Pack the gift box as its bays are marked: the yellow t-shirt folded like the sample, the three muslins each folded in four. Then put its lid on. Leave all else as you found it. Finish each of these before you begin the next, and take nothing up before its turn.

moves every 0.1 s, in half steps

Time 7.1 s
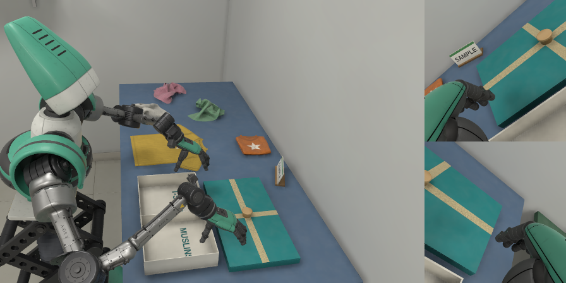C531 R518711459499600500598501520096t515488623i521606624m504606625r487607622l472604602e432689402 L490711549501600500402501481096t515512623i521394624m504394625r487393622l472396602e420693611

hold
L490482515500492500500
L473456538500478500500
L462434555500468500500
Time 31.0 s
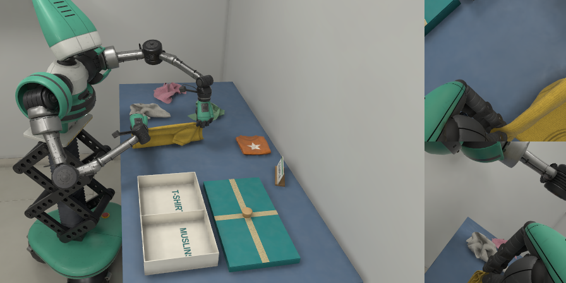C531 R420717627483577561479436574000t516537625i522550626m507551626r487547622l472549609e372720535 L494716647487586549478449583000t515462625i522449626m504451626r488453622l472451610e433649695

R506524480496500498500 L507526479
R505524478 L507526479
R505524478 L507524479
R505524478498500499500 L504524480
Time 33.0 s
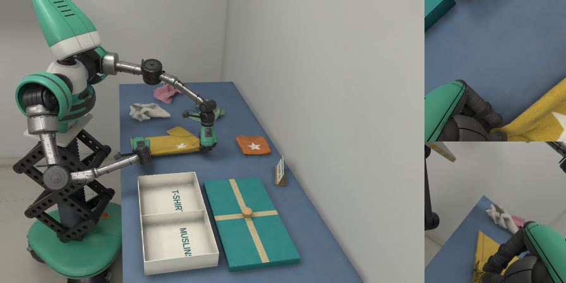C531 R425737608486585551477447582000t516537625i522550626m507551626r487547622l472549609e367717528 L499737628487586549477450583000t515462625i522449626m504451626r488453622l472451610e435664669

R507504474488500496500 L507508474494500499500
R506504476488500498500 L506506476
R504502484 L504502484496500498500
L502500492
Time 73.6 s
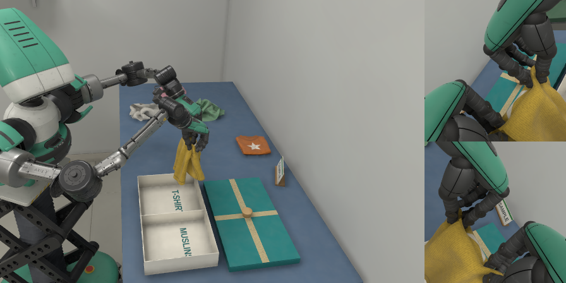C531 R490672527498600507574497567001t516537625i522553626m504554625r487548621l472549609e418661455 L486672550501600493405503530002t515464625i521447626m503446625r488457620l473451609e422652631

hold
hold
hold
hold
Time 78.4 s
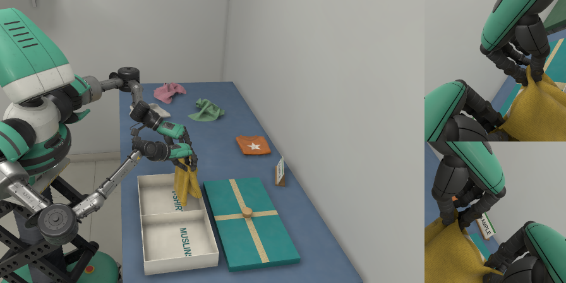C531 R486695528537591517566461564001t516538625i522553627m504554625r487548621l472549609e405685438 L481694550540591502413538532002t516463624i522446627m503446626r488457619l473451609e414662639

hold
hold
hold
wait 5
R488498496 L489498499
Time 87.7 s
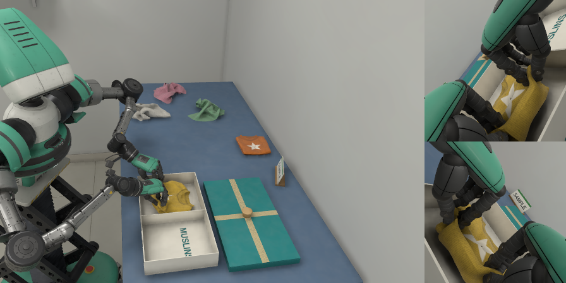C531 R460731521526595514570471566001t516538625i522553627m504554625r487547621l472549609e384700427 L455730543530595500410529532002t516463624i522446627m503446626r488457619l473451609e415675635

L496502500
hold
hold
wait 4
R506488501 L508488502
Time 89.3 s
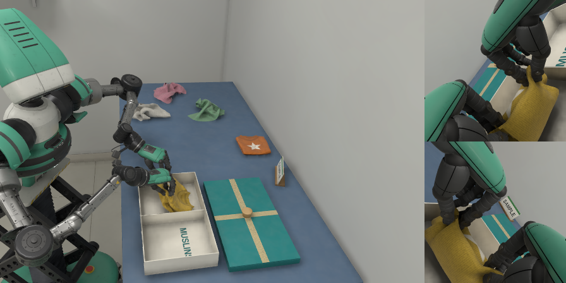C531 R468719522531594515569467565001t516538625i522553627m504554625r487547621l472549609e391696429 L463718544533594500411531532002t516463624i522446627m503446626r488457619l473451609e415671637

R520462506 L520462506
R520460504 L521460507e498480504
R520458504 L521460507e500476504
R520458504 L522460505
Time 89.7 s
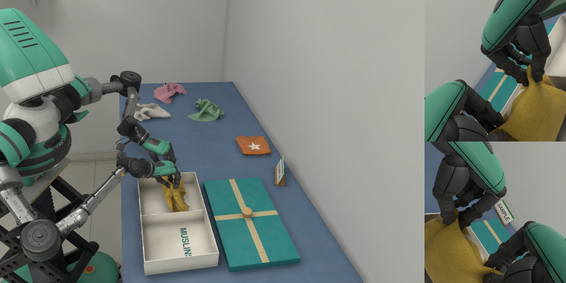C531 R472711523531594515569467565001t516538625i522553627m504554625r487547621l472549609e395693431 L467710545534594500411532532002t516463624i522446627m503446626r488457619l473451609e415667638

R520460504 L520462504
R522458505 L522460505
R522460505 L521460507
R520460504 L521458507
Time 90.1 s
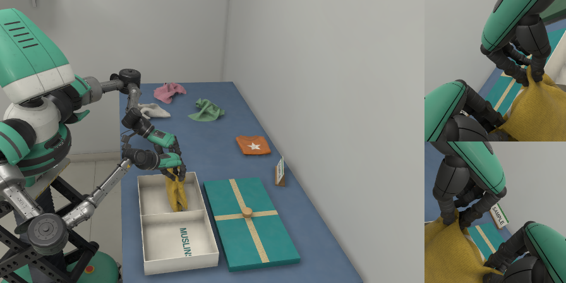C531 R477703524530594515569467565001t516538625i522553627m504554625r487547621l472549609e400690433 L472702546534594500411532532002t516463624i522446627m503446626r488457619l473451609e415664638

R520458504 L520458506
R520454504 L520454506501500498500
R520450504501500498500 L518452505
R518448505 L518448505501500498500
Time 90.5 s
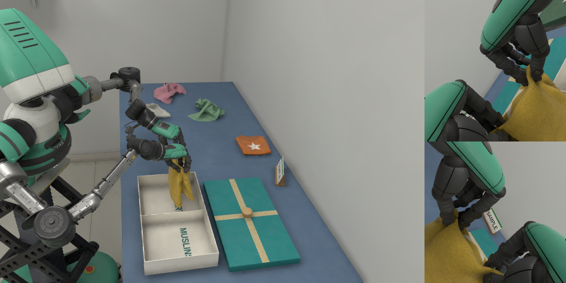C531 R480695525531594515568467565001t516538625i522553627m504554625r487547621l472549609e404685436 L475694547534594501411532532002t516463624i522446627m503446626r488457619l473451609e415661638

R517448502499500497500 L518448505501500498500
R518446505499500497500 L519448503
R519446503 L520448504499500497500e504480497
R518446505502500496500e517468511 L520446506499500497500e504478497
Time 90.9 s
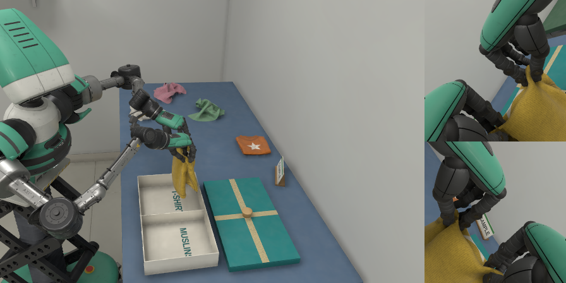C531 R485683526532594515568466565001t516538625i522553627m504554625r487547621l472549609e408680439 L480683548536593501411533532002t516463624i522446627m503446626r488457619l473451609e416658637

R519448503 L520446506502500496500
R518448505 L518446505
R516452504501500498500 L516452504501500498500
R511468501 L510468503
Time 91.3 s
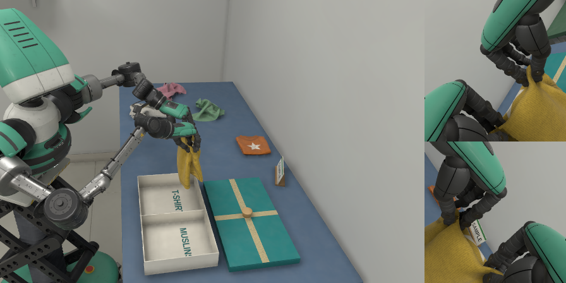C531 R488673527534593516567465565001t516538625i522553627m504554625r487547621l472549609e411674442 L483672549537593501412534532002t516463624i522446627m503446626r488457619l473451609e417655636

R504486500
hold
hold
hold
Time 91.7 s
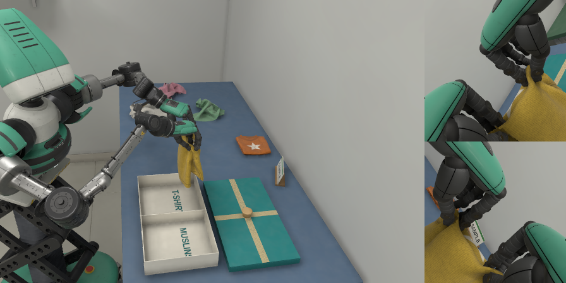C531 R488672527534593516567464565001t516538625i522553627m504554625r487547621l472549609e411673442 L483672549537593501412535532002t516463624i522446627m503446626r488457619l473451609e418654636

hold
B499503500
B498508500
B496516500
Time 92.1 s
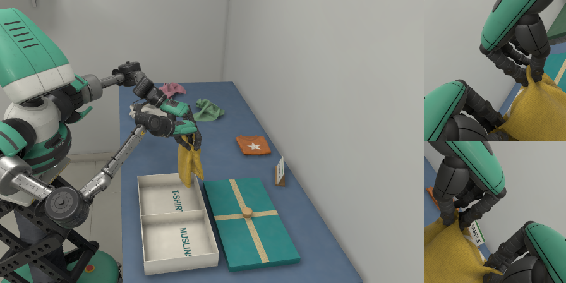C531 R488673528534593516567464565001t516538625i522553627m504554625r487547621l472549609e411673443 L483672550537593502412534533002t516463624i522446627m503446626r488457619l473451609e417654637

B494523500
B492531500
B490537499
B489543499
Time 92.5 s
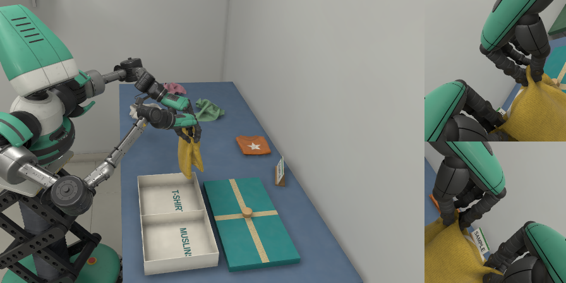C531 R488673542534593516567464565001t516538625i522553627m504554625r487547621l472549609e411673455 L482672564537593501412534533002t516463624i522446627m503446626r488457619l473451609e417654649

B488547499
B487550500
B486553500
B486555500
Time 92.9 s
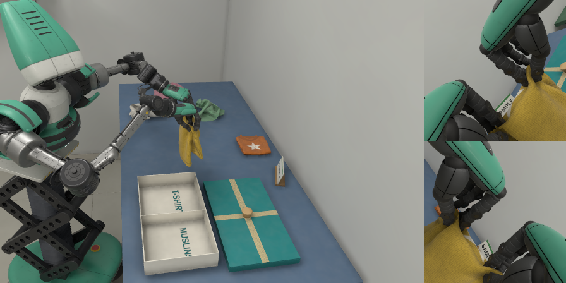C531 R486673563534593516567464565001t516538625i522553627m504554625r487547621l472549609e409673476 L481672585537593501412534533002t516463624i522446627m503446626r488457619l473451609e416654670

B486556499
B485555499
B485554500
B486551500
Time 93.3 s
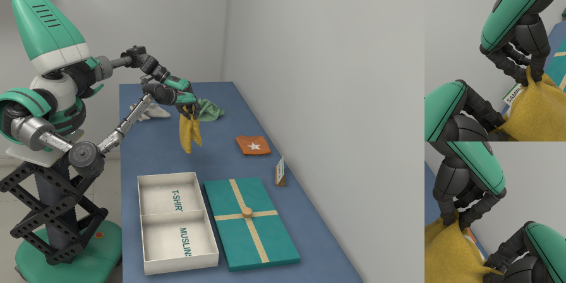C531 R485673584534593516568464565001t516538625i522553627m504554625r487547621l472549609e408673499 L480672606537593501412534533002t516463624i522446627m503446626r488457619l473451609e414655693

B488548500
B489544500
B490539500
B492532500
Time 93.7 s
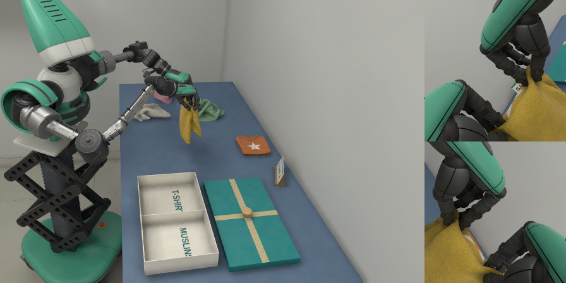C531 R484673603534593516568464565001t516538625i522553627m504554625r487547621l472549609e407673517 L479672625537593501412535533002t516463624i522446627m503446626r488457619l473451609e414655711

L499498497 B494525500
B495518500
B497511499
hold
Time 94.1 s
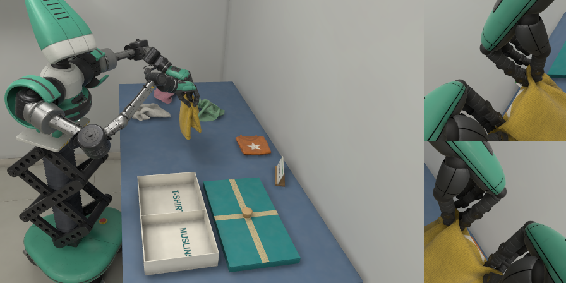C531 R484673611534593516568464564001t516538625i522553627m504554625r487547621l472549609e406673526 L479672633537593501412535533002t516463624i522446627m503446626r488457619l473451609e413655720

hold
hold
hold
hold
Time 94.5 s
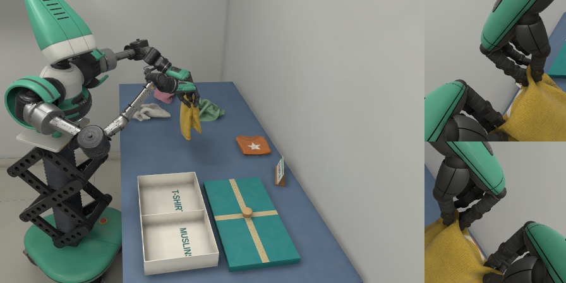C531 R484673610534593516568464564001t516538625i522553627m504554625r487547621l472549609e406673526 L479672632537593501412534533002t516463624i522446627m503446626r488457619l473451609e413655720

hold
hold
hold
hold
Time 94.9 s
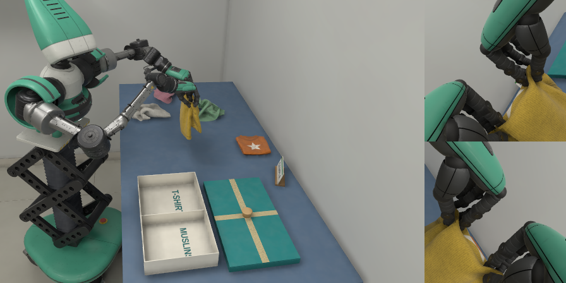C531 R484673610534593516568464564001t516538625i522553627m504554625r487547621l472549609e406673526 L479672632537593501412535533002t516463624i522446627m503446626r488457619l473451609e413654720

hold
hold
hold
hold
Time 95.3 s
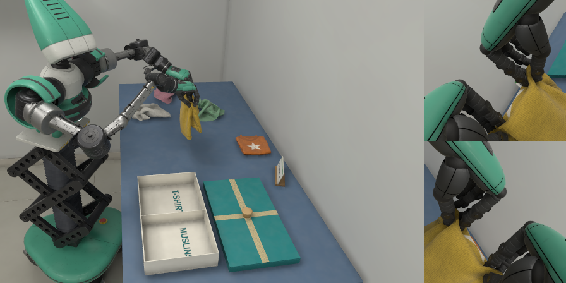C531 R484673611534593516568464564001t516538625i522553627m504554625r487547621l472549609e406673526 L479672633537593501412535533002t516463624i522446627m503446626r488457619l473451609e413654720

hold
hold
hold
hold
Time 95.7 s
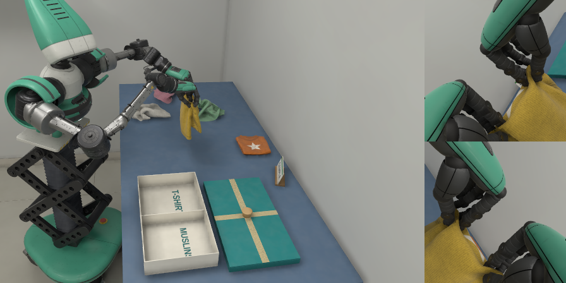C531 R484673610534593516568464564001t516538625i522553627m504554625r487547621l472549609e406673526 L479672633537593501412535533002t516463624i522446627m503446626r488457619l473451609e413654720

hold
hold
hold
R512512511 L512512511
R527526521 L527526521
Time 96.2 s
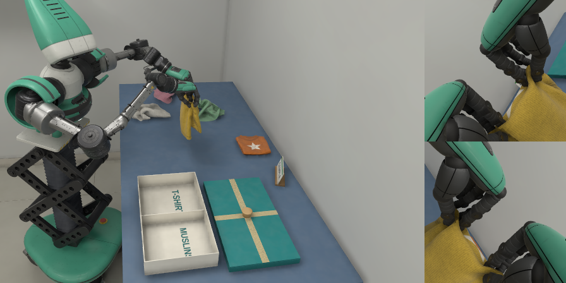C531 R484673611534593516568464564001t516538625i522553627m504554625r487547621l472549609e406674526 L479672633537593501412535533002t516463624i522446627m503446626r488457619l473451609e413655720

R537536529 L536536530
R539534530 L538536531
R535534528 L536536530
R535532528 L534534529
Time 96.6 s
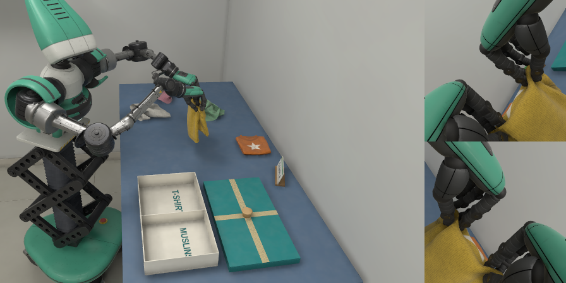C531 R492680617533593516568465564001t516538625i522553627m504554625r487547621l472549609e409675533 L487680639537593501412534533002t516463624i522446627m503446626r488457619l473451609e410658722

R535534528 L534532529
R535534528500498500500 L534532529499498497500
R535534528 L535534528
R533534524 L532534526
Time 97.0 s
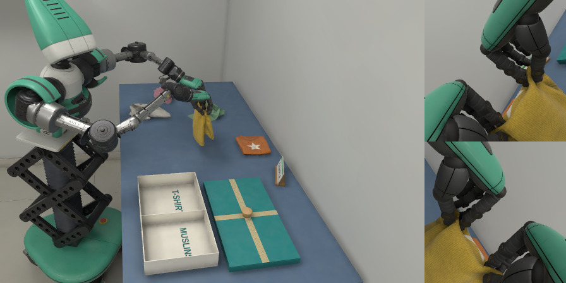C531 R499687623533593516567465565001t516538625i522553627m504554625r487547621l472549609e411676541 L494687644538593501412535532002t516463624i522446627m503445626r488457619l473451609e409660724

R521534516 L520536518
R506536506 L505536507
R498536499 L497536501
R496536498 L496534498
